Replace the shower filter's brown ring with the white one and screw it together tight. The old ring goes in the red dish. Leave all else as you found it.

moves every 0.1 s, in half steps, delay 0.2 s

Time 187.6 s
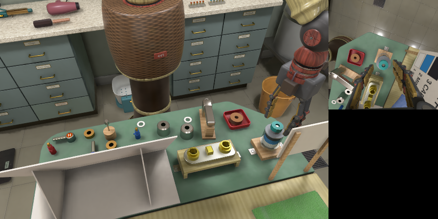C545 R582630367500600500555500417067e533500438

R463452549
R468466542
R480480528
R489492513
hold
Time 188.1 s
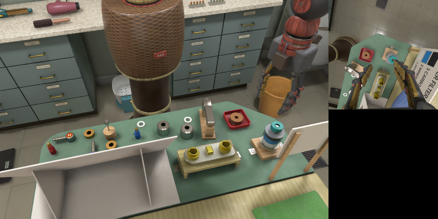C545 R576618377500600499555500417070e527485446

hold
R496496503
hold
R495494506
hold
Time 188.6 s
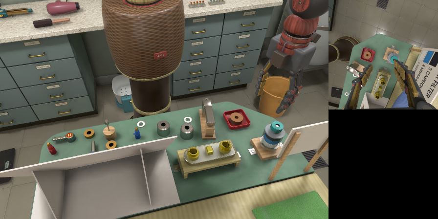C545 R575618377499600500555500417070e527484446

hold
hold
hold
hold
hold
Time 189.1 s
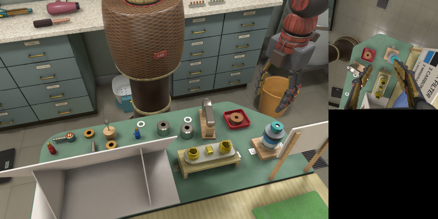C545 R575618378499600500555500417070e527484447

hold
hold
hold
hold
